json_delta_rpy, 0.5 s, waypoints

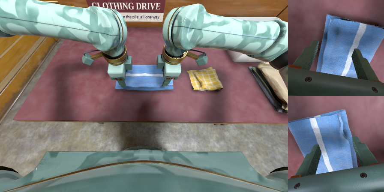R 466 -89 81, 17 -1 -99, -99 2 -17, 62. L 464 86 77, 16 0 -99, 99 -2 16, 66. Base. Head 0 62. Camera 198 0 406, 47 0 -88, 0 -100 0

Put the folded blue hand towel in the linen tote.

{"right": {"position": {"x": -0.1, "y": 2.5, "z": -58.9}, "rotation": {"roll": 0.0, "pitch": -0.1, "yaw": 0.0}}, "left": {"position": {"x": 1.4, "y": 0.5, "z": -56.6}, "rotation": {"roll": -0.2, "pitch": -0.3, "yaw": -0.1}, "grip": 0.57}, "base": {"forward": 0.1, "left": 0.0, "turn_left": 0.0}}
